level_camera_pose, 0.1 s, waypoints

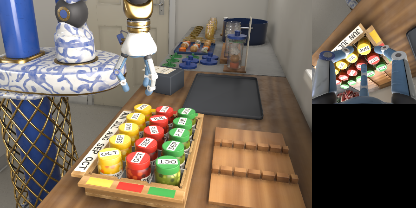R -43 285 796, 0 100 1, 99 0 13, 58, tips 0 -37 147, 32 18 147, -32 19 147. Base. Camera 427, 0 39 92, 100 0 0
R489571449500600501599500513058t500500500i500500500m500500500 B500500500

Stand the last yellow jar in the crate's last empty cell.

R487567452500600500599500513058m501500500 B500501500
